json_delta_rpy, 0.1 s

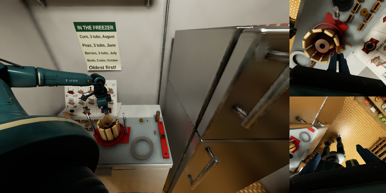R 282 -177 516, 0 1 -100, -9 -100 0, 110. L 342 499 177, 1 0 -100, 61 79 1, 8. Base. Head 34 34. Camera 103 49 587, 69 47 -55, 56 -83 0

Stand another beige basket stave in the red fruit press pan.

{"left": {"position": {"x": 0.2, "y": -0.7, "z": -1.3}, "grip": 0.00}}
